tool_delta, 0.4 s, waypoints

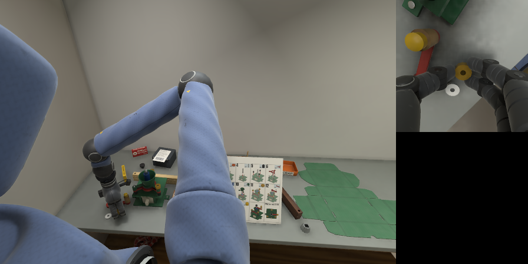R -379 763 565, 0 100 1, 49 1 -87, 14, tips 0 -20 176, 15 17 177, -15 15 178. Base. Camera 798, 0 51 86, 100 1 0

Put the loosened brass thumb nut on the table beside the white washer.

R499501515500500500486t500507498i500493498m500494498 B500500500
